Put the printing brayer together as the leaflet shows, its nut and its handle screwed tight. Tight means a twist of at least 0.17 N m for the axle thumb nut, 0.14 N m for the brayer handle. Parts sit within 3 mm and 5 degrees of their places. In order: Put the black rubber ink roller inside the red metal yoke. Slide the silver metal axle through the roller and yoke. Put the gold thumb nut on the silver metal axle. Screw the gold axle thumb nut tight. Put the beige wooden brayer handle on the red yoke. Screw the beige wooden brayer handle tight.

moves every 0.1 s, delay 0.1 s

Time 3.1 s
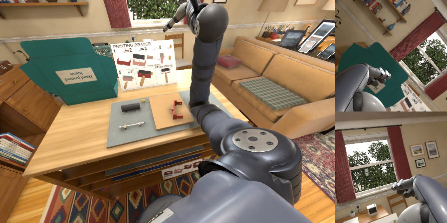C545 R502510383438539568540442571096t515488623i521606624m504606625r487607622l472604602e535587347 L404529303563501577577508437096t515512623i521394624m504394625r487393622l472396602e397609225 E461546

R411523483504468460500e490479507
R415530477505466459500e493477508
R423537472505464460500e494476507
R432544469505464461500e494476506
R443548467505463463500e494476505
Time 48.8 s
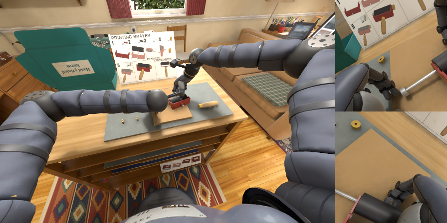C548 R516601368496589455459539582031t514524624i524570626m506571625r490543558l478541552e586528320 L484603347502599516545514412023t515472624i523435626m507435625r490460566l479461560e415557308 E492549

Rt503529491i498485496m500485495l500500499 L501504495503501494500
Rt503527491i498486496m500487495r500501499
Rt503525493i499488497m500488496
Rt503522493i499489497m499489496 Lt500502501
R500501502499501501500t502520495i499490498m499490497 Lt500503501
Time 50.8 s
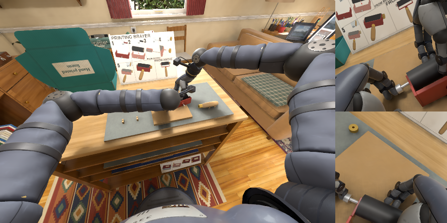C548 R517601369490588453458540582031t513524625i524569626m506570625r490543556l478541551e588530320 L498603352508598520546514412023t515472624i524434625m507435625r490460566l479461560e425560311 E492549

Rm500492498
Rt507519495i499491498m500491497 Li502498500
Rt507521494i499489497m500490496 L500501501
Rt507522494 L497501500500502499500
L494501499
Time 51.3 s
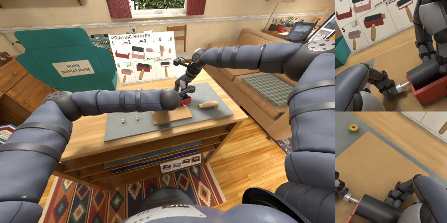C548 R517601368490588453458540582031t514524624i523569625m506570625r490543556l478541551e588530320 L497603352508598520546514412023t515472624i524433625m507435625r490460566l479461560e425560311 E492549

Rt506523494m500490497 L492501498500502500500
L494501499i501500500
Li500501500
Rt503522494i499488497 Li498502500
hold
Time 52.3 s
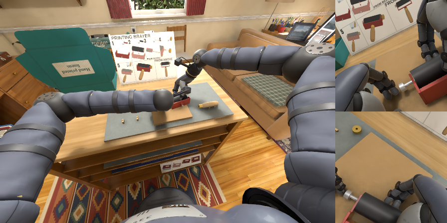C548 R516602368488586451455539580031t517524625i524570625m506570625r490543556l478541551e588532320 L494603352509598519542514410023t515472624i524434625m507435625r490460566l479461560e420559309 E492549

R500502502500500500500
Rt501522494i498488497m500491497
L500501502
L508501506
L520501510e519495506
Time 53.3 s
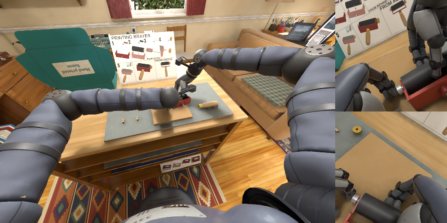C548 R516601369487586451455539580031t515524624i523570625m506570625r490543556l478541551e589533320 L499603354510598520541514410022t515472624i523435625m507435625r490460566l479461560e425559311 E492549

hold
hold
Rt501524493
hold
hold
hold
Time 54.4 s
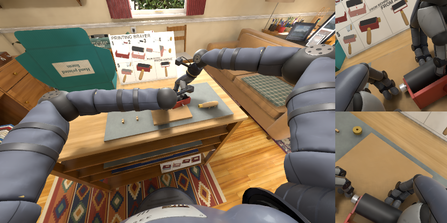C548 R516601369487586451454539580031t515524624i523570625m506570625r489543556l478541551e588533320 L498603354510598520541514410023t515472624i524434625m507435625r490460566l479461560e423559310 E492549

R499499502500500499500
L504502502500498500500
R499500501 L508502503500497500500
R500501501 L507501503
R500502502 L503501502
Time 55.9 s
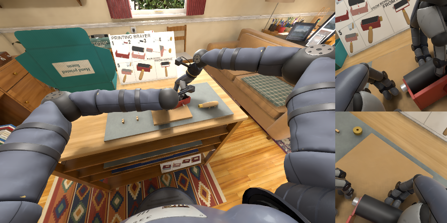C548 R516601368487586451455539580031t513524624i523569625m506570625r489543556l478541551e589533320 L498603353509598520543514411022t515472624i524435625m507435625r490460566l479461560e424560310 E492549

Rt503518496i499491498m500492498
Rt501506499i500497499m500497499
Rt500499500i500501500m500501500
Rt500498500i500502500m500502500
Rt500497500i500503500m500503500
Rt500497500i500504500m500504500
Rt501496500i500504500m500504500r500498503l500500501
Rm500502500r500499503l501498505
Rt501499500r500498507l501499504
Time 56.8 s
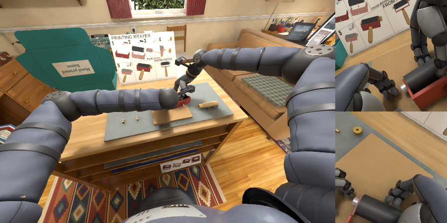C548 R516601368487586451455539580041t514519624i524574625m506575625r489543556l478541551e589533320 L498603353509598520543514411023t515472624i524434625m507435625r490460566l479461560e424560310 E492549

Rr500499504l501497504
R500501502l501498503 L499501501500499499500
R501495506r500500502l501499503 L496497503503498494500
R502488510 L492494505505497489500
R501485511r500500502e500489497 L486493504506498487500e473501491
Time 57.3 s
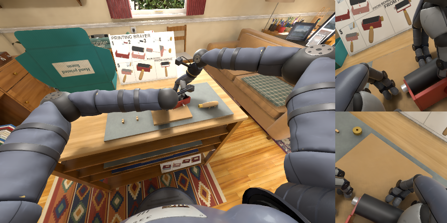C548 R516601369487586451455539580043t515518624i524576625m506576625r490541563l479538558e588533320 L498602354513597522545514412023t515472624i524434625m507435625r490460566l479461560e422560310 E492549

R501485510r500500502l500501501 L480494500505501488500
R502485510 L467496492503508493500
R502486510 L458498486501513498500
R500492507 L470499489500510500500e462493477
R499498504
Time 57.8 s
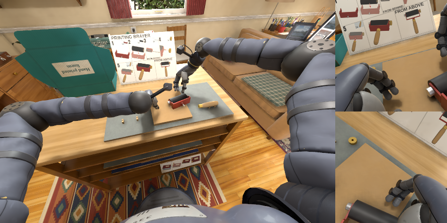C548 R517592374487586451455539580043t515518624i524576625m506576625r490541565l479539559e586530320 L484599351530592526539514409023t515472624i524434625m507435625r490460566l479461560e400561300 E492549

hold
hold
hold
hold
R498501501 L498501501
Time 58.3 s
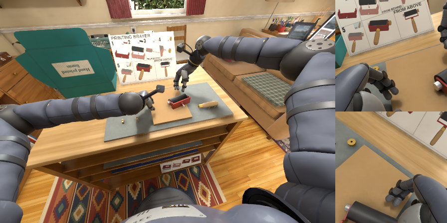C548 R517591375487586451455539580043t515518624i524576625m506576625r490541566l479539559e585530321 L482599350531592525536513408023t515472624i524434625m507435625r490460566l479461560e396560297 E492549

hold
hold
hold
R499501501 Lt500505501i500494501m499503498
Lt499517503i497481503m498515486
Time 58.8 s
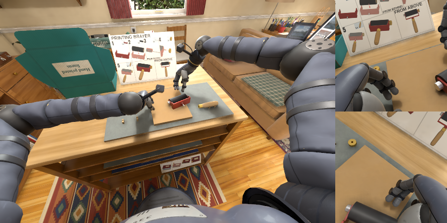C548 R517591375487586451455539580043t515518624i524576625m506576625r490541566l479539559e586530321 L481598350531592525536513408023t515472624i524434625m507435625r490460566l479461560e396560297 E492549

Lt500528501i496472501m499521468
Lt500532498i493470497m500517456
Lt500525496i494479495m501507469
Lt500514497
Li498496499m501500495
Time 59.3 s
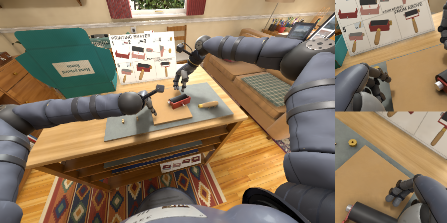C548 R517591374487586451455539580043t515518624i524576625m506576625r490541566l479539559e586530321 L481598350531592525536513408064t515506624i517398625m506458581r490460566l479461560e396560297 E492549

Lm500499496
Lm500499496
Rt501499500i500501500
Rt500494501i498508502m499490496
Rt500483501i496518501m499478482
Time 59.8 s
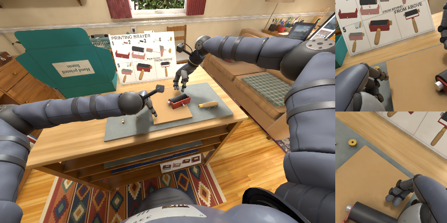C548 R517591374487586451455539580044t515517624i524576625m506576625r490541566l479539559e586530321 L481598350531592525536513408072t515512623i515394624m506456574r490460566l479461560e396560298 E492549

Rt500476500i493524499m500470463
Rt500477497i494519497m501479458
Ri495512497m501491470
Rt500494498i498504498m501498489
Rm500500495
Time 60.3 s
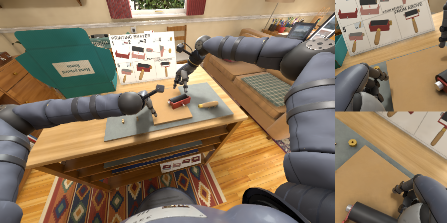C548 R517591374487586451455539580069t515489623i515603625m506544577r490541566l479539559e586530321 L481598350531592525536513408072t515512623i515394624m506456574r490460566l479461560e396560298 E492549

Rt501499500
Rt500499500
hold
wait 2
R480501504509492496500t500507501i500494500 L478500492500507500500t500488502i500507502
R461500506519484492500t500512501i500489500e478481502 L456498483501515500500t500483502i500511502
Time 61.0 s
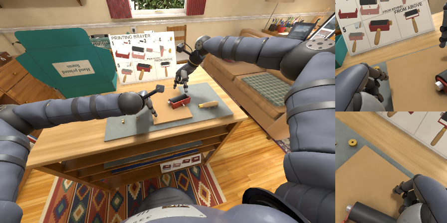C548 R517591374487586451455539580070t515487623i515601625m506544574r490541566l479539559e586530321 L481598350531592525536513408072t515512623i515394624m506456574r490460566l479461560e396560298 E492549

R451498505524481491500t500512501e473477501 L445497479501518499500t500485501i500512501
R451498504524481491500t500513500i500490499e472479500 L445497479501518499500t500490500i500512500
R455500505523482491500t500513500i500488500e470480499 L449497480500518500500t500491500i500510500
R458502506523482492500t500513500i500487500e469480498 L451498481500518500500t500487500i500511500
R458502506523482492500t500512500i500487500e469483497 L451498481501517500500t500489500i500511500
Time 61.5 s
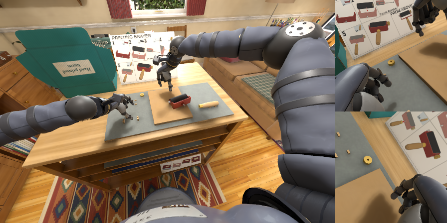C548 R495590378513599489433517573043t515506624i515585625m506544574r490541566l479539559e569523323 L456596339537592516506515401043t515492625i515412626m506456574r490460566l479461560e370556266 E492549

R457502505523482492500t500511500i500495500e473493499 L452498482501516500500t500491500i500511500
R456502504523482492500t500509500i500496500e477504502 L469498490501510500500t500492500i500512500
R458503505523482492500t501500500i500496500e478511504 L489500498500504500500t500491500i500511500
R461506507522483492500t501509498i501485497m500500498r500500498l500500498e476509502 Lt500497500i499506500
R464510507520484492500t500501500i500499500m500500501r500499500l501500500e477511502 Lt500499499
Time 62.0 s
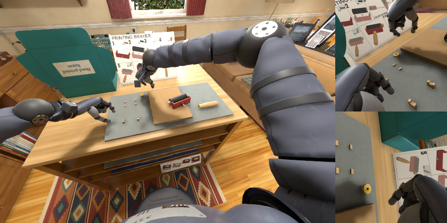C548 R472590382524590538413502549023t515521624i515573625m506544574r490541566l479539559e553524325 L437595331540591509484517403019t515477625i515430626m506457574r490460566l479461560e363553243 E492549

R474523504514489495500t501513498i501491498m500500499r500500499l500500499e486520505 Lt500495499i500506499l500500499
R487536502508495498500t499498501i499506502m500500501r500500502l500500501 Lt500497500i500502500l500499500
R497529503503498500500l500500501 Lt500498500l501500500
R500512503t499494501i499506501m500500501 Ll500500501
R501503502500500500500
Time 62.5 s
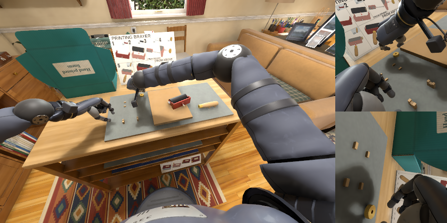C548 R460602384522577560406500534017t515525624i515569626m506544574r490540566l478539559e544535327 L437595331539591509484516403012t515472624i515434626m506457574r490460566l479461559e363553243 E492549

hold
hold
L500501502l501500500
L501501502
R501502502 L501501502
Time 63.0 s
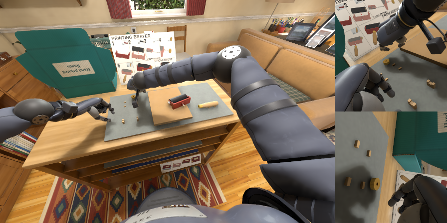C548 R461602384522577560406500534020t515522624i515571625m506544574r490541566l478539560e544536327 L437595331539591509484516403012t515473624i515434626m506457574r490460566l478461560e363553243 E492549

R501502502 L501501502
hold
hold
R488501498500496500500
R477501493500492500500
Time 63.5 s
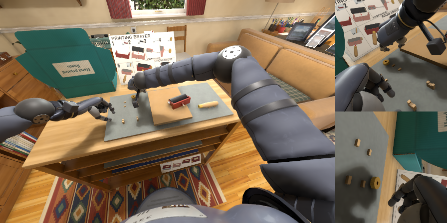C548 R461602384522577560406500534020t515522624i515571625m506544574r490541566l478539560e544536327 L437595331539592509484516403012t515473624i515434626m506457574r490460566l479461560e363553243 E492549

R472501491500491500500
R474501492500492500500
R484501496500495500500
hold
hold
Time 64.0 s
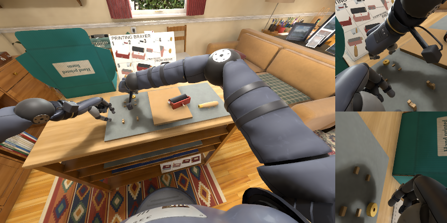C548 R449602380514577563402500521020t515522624i515571625m506544574r490541566l478539560e538537326 L437595331539591509484516403012t515473624i515434626m506457574r490460566l479461560e363553243 E492549

hold
R499512501e500500500
R499521500t500501500e498503500
R499521501t500505499i500496499m500500499r500500499l500500499e500507501
R499515502t500502500i500498500m500500501l501500500e501505501
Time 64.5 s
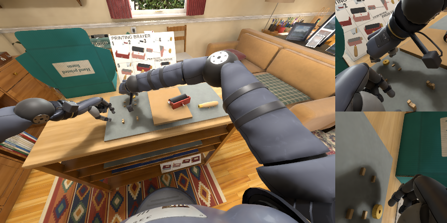C548 R449606380514577563402500521020t515522624i515571625m506544574r490541566l478539560e537539326 L437595331539592509484516403012t515473624i515434626m506457574r490460566l479461560e363553243 E492549

R500508502t500504500i500497500m500500499
R500504501t501507499i501494499m500500497r500500497l501500498
Rt500499500i500501500m500500501r500500501l500500501
Rt500501500i500498500m500500502l500500501
Rm500500502r500500501l500500501
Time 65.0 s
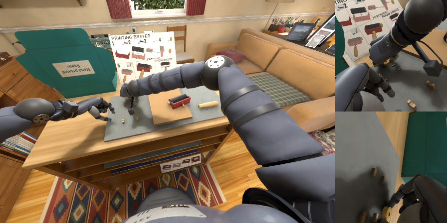C548 R449610380513577563402500521012t515528624i516567625m506543572r490540564l479539558e537542327 L437595331539591509484516403012t515473624i515434626m506457574r490460566l479461560e363553243 E492549

Rt500506499i500494499m500500498r500500498l500500498
Rt500507498i500493498m500500497r500500497l501500497
R499500502t501507498i501493498m500500497r500500497
R499494502m500500497r500500497l501501497
R499487502t500506499m500500497r500500497
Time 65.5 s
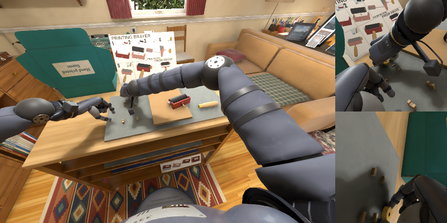C548 R449609380513577563402500521010t515530623i515565625m506543572r490540563l479539557e537542326 L437595331539591509484516403012t515473624i515434626m506457574r490460566l479461560e363553243 E492549

R500485501m500500497r500500497l500500498
R500486501m500500497r500500497l500500498
R500492502
R499498502m500500497r500501497l500501498
hold
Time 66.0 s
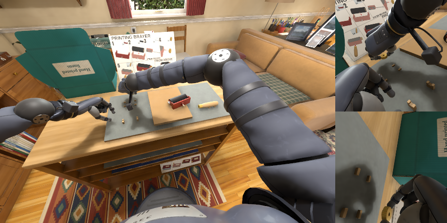C548 R449602380513577563402500521010t515529624i516565625m506543567r490540559l479540554e538537326 L437595331539591509484516403012t515473624i515434626m506457574r490460566l479461560e363553243 E492549

Rm500500497l500501498
hold
R500502501m500501498r500501499l500501499
R507493501t501509498i501492498
R520476501i501491498m500501499r500501499
R531467502497501502500r499501499e536468498 L511503505499496500500t500499500
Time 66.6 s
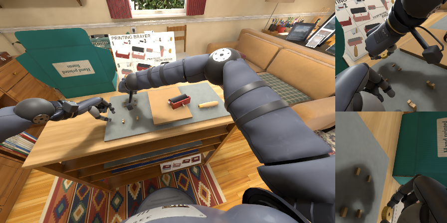C548 R450601379513577563402500521010t515530624i516565625m506544563r490542557l478542551e539536326 L437595331539591509484516403012t515473624i515434626m506457574r490460566l479461560e363553243 E492549

R536472502493502505500t500509498i501490498e543473497 L530505513497490500500
R540483503488504510500e549485498 L543506519496487499500
R543494505484507514500e556496497 L546506522496485499500
R545500505481508516500e557503495 L546506522496484500500
R545501503480508517500 L545506521497484500500
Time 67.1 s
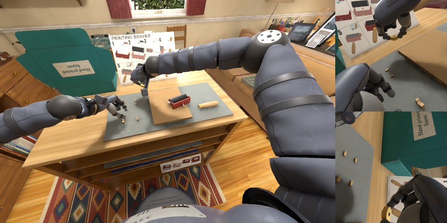C548 R469588379505587550404490528010t515530624i516565625m506545562r489543556l478542551e562528326 L453597338539592511502511401012t515472624i515434626m506457574r490460566l479461560e368554263 E492549

R546501503480508518500 L545506520497485499500
R546501504480508518500 L546507520496485499500e544503553
R546502505480508517500 L546507520496485500500e550500550
R546502505480508517500 L546506520496485500500e553502544
R546502504480509517500 L545506520496485499500e556502538
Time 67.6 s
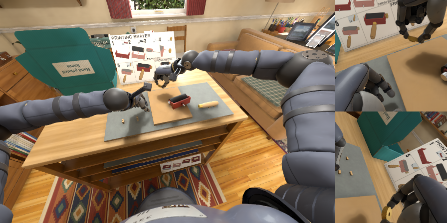C548 R493588379479597516417474549010t515530624i516565625m506545562r489543556l478542551e590538320 L478599349536592515530504405012t515472624i515434626m506457574r490460566l479461560e391557293 E492549

R546503503480509517500 L545507519497485499500e557502532
R545503503481508518500 L537506516498488500500t500498500i500504499e549501523
R545503503481508518500 L525504512499494500500t500494499i501509498m500500498r500500499l500500498e532498513
R544504502481508517500 L513503509499498500500t500499500i500503499m500500501r500500501l500500499e516498506
R543505502481508516500 L508503506t501495499i501505499m500500499r500500499l500500499
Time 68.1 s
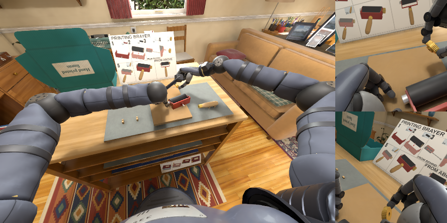C548 R517588379448585488436471571010t515530624i516565625m506545562r489543556l478542551e608553310 L499602358533593518551499414008t515470624i515438625m506457573r490460566l479461560e417559308 E492549

R537508502483507515500 L505503504t500498501i500501501m500500501r500500501l500500501
R529513502487505512500 L504502503i500499501
R519519501491503508500 L503502503t500500499i500500499
R509524501495502504500e506516490 Lt501496498i501506498m500500499r500500498l500500498
R502527501e503518492 Li501505498m500500497r500500497l501500497
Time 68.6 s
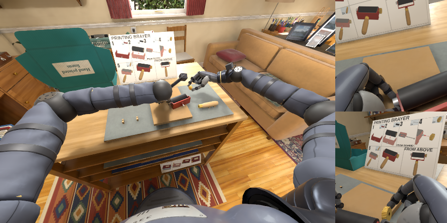C548 R535592378428564475451478585010t515530624i516565625m506545562r489543556l478542551e616562302 L502602359533593518551498414005t515467625i516438625m506457574r490460566l479461560e421559310 E492549

R498529500499500500500e501518494
R498523500e502513494 Li500503499m500500497r500500497l501499497
R499512501 Lm500500497r500500497
Lm500500497
Lm500500497r500499498l500499499
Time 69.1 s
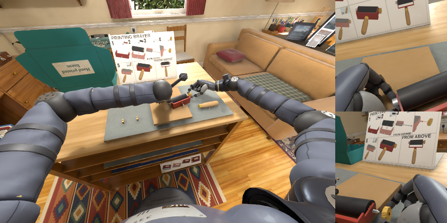C548 R535603378427563474452480585010t515530624i516565625m506545562r489543556l478542551e615571301 L502602359533593518551498414005t515467624i516440625m506456570r490460562l479460555e421559309 E492549

hold
R500502501
hold
L500502500
R500502501
hold
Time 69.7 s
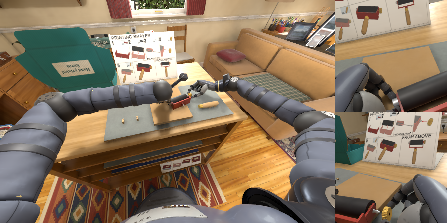C548 R535603378427563474452480585010t515530624i516565625m506545562r489543556l478542551e615571301 L502602359533593518551498414004t515467624i516440625m506456567r490459560l479459554e421559309 E492549

hold
R497501500499500502500
R495501499498500504500
R495502499e504505493
R496502499e504504494
R496502499e505501494
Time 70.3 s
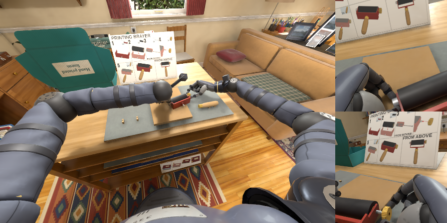C548 R533603377425560473453479586010t515530624i516565625m506545562r489543556l478542551e614573301 L502602359533593518551498414004t515467624i516440625m506456567r490459560l479459554e421560309 E492549

R496501500
R496501499
R496502499
R498502500
hold
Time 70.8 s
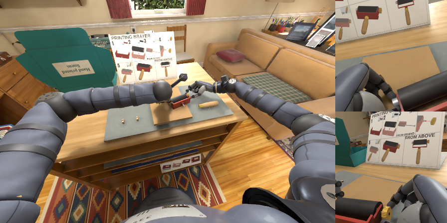C548 R531603376425560473453479586010t515530624i516565625m506545562r489543556l478542551e614574300 L502602359533593518551498414004t515467624i516440625m506456567r490459560l479459554e421560309 E492549

hold
R498502503487499493500 L500501500509500505500
R498502504474499486500 L501502498517500509500
R498502505470500483500 L502503498520500511500
R498502505470500482500 L502503498520500511500t501496499i501505499m500500499r500499499l500500499e516496504
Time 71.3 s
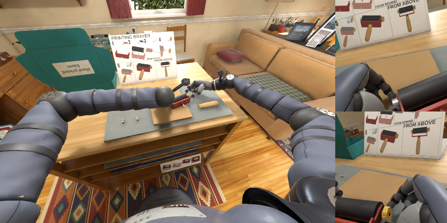C548 R531603376431561461451501587010t515530624i516565625m506545562r489543556l478542551e611569305 L502602359526592530551513415004t515467623i516439625m506456567r490459560l479459554e422559310 E492549

R498503505470500482500 L502503498520500511500t501495499i501506498m500499498r500499498l500500498
R498504504473500484500 L502504498518500511500t501494499i501508498m500499497r500499497
R499503503483500490500 L501505499511500507500t501493498l500499498e514499503
R500502503494499496500 Lt500493498i501509497m500500498r499499498e507496502
Re505495498 L500503502i502510497
